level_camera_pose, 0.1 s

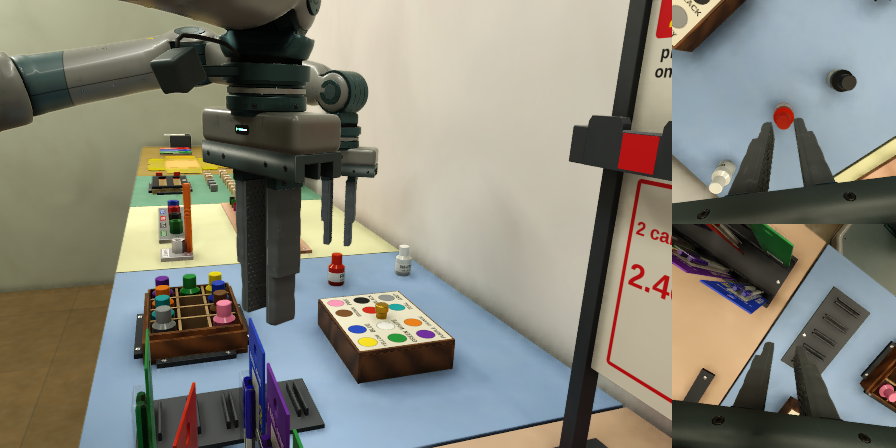R -55 185 431, 0 100 0, -69 0 72, 26. L 11 264 919, 0 100 0, -98 0 20, 26. Base. Camera 353, 1 25 97, 100 -3 0
R486546358500600500431500572026 L503566480500600500402500520026 B500500500

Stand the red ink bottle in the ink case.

L503571479500600500402500521029
